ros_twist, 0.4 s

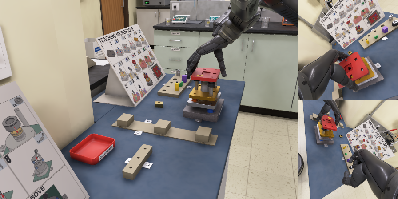R 415 -302 202, 0 0 -100, 71 71 0, 16, tips 17 25 106, 17 69 108, 6 43 74, -10 40 66, -22 39 59. L 425 -3 151, 0 0 -100, -100 -2 0, 96, tips 15 12 123, 21 -103 125, 4 -106 125, -13 -106 122, -28 -103 103. Base. Camera 265 906 439, 36 -84 -40, -92 -38 -2

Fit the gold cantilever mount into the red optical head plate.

right_twist: {linear: {x: 0.000, y: 0.000, z: 0.000}, angular: {x: 0.00, y: 0.00, z: 0.00}}
right_gripper: {position: 0.016}
right_thumb: {thumb_x: 0.000, thumb_y: 0.000, thumb_z: 0.000}
right_index: {index_x: 0.000, index_y: 0.000, index_z: 0.000}
right_middle: {middle_x: 0.000, middle_y: 0.000, middle_z: 0.000}
right_ring: {ring_x: 0.000, ring_y: 0.000, ring_z: 0.000}
right_little: {little_x: 0.000, little_y: 0.000, little_z: 0.000}
left_twist: {linear: {x: -0.001, y: -0.002, z: 0.011}, angular: {x: 0.00, y: 0.00, z: 0.00}}
left_gripper: {position: 0.096}
left_thumb: {thumb_x: 0.000, thumb_y: 0.000, thumb_z: 0.000}
left_index: {index_x: 0.000, index_y: 0.000, index_z: 0.000}
left_middle: {middle_x: 0.000, middle_y: 0.000, middle_z: 0.000}
left_ring: {ring_x: 0.000, ring_y: -0.003, ring_z: 0.000}
left_little: {little_x: 0.000, little_y: -0.002, little_z: -0.001}
cmd_vel: {linear: {x: 0.000, y: 0.000}, angular: {z: 0.000}}
